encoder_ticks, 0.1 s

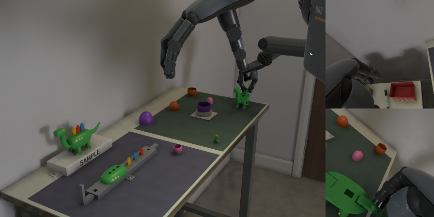R joints -47 28 50 95 68 -52 -24, 92 -715 54, -1 2 -100, 83 -56 -2, 8, tips 17 34 124, 24 58 125, 6 59 125, -14 43 57. L joints -50 107 74 134 90 -70 53, 468 276 456, 0 0 -100, -100 0 0, 96, tips 17 13 122, 29 -106 123, 6 -107 125, -18 -107 121. Torso joints 736. Base. Camera 585 879 631, -7 -92 -38, -100 8 0
1510,2368,2615,3124,2824,1461,1774,8,17,34,124,24,58,125,6,59,125,-14,43,57,1476,3268,2890,3575,3071,1249,2652,96,17,13,122,29,-106,123,6,-107,125,-18,-107,121,736,0,0,2048

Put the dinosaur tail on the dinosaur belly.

1509,2366,2615,3125,2824,1462,1772,0,18,46,121,24,52,124,6,54,123,-14,43,57,1476,3268,2890,3575,3071,1249,2652,96,17,13,122,29,-106,123,6,-107,125,-18,-107,121,736,0,0,2048
